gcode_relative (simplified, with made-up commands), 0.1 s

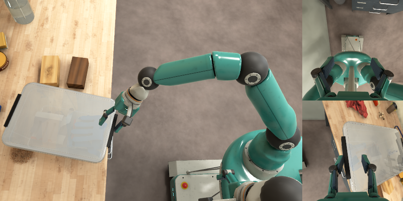R 665 -257 986, 52 39 -76, 85 -30 43, 50. L 372 3 1180, 0 0 -100, 0 -100 0, 96. Camera 641 -7 1791, -14 -39 -91, -99 5 13

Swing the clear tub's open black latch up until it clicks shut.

T1 G91 G1 X-1.7 Y2.5 Z-2.4 A1.0 B1.8 C-0.5 S31.5
